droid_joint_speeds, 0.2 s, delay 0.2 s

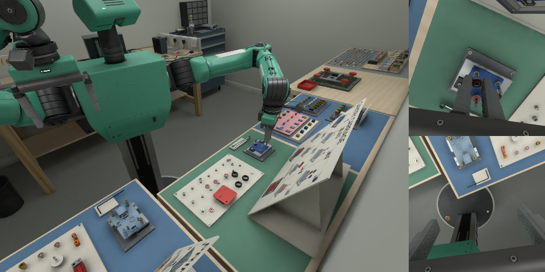R joints 125 46 -79 121 -49 106 -97, 363 -177 341, 0 0 -100, 0 -100 0, 110. L joints 118 81 -118 121 93 -87 69, 447 426 69, 0 0 -100, 50 -86 0, 14. Torso joints 556. Camera 891 -115 556, -71 40 -58, 52 85 -5

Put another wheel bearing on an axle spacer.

[0.01, 0.01, 0.00, 0.01, 0.01, 0.00, 0.01, 0.00, -0.01, -0.01, 0.00, 0.02, -0.01, 0.01, 0.02, 0.73, 0.001]
